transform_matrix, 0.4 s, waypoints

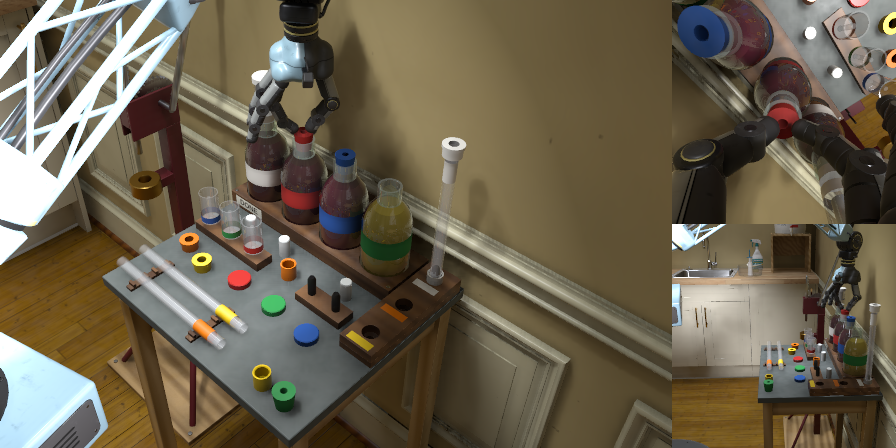R 865 53 244, 0 0 -100, -57 82 0, 11, tips 0 -17 175, 30 95 176, 0 18 177, -30 95 176. Camera -108 -548 935, 68 37 -63, 49 -87 1
matrix: -0.820 -0.573 0.003 0.865 -0.573 0.820 0.004 0.053 -0.005 0.001 -1.000 0.244; gripper: 0.011; thumb: 0.000 -0.017 0.175; index: 0.030 0.095 0.176; middle: 0.000 0.018 0.177; ring: -0.030 0.095 0.176

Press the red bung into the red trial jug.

matrix: -0.820 -0.573 0.004 0.865 -0.573 0.820 0.002 0.053 -0.005 -0.001 -1.000 0.243; gripper: 0.025; thumb: 0.000 -0.025 0.176; index: 0.030 0.123 0.158; middle: 0.000 0.023 0.178; ring: -0.030 0.121 0.160
